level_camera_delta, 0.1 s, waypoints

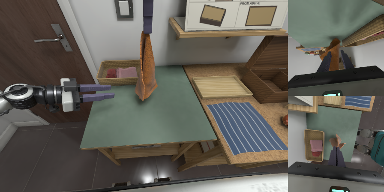R 11 118 365, 1 100 0, 3 0 -100, 2. L -150 349 318, 81 40 44, -48 0 88, 40. Base. Head -5 50. Camera 1274, 0 77 64, 100 0 0

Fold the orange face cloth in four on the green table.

R500501500500584500498 L505498507501493500500 B500500500 E502499
